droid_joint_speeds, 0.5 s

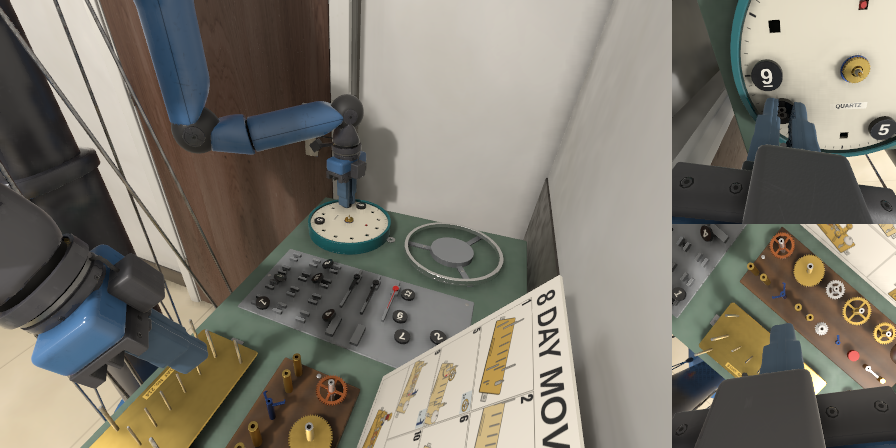R joints 21 -20 140 25 -105 -53, 343 -221 189, 34 31 -89, 67 -74 0, 0. L joints 28 -8 107 0 -99 -53, 346 358 43, 0 1 -100, -43 -90 -1, 13. Torso joints 793. Base. Camera 544 -371 477, -25 79 -56, 96 29 -2

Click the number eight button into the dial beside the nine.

[0.06, -0.02, 0.01, 0.03, -0.01, -0.05, 1.00, -0.09, -0.10, 0.35, 0.03, -0.17, 0.15, 0.64, 0.000, 0.000, 0.000, 0.000]
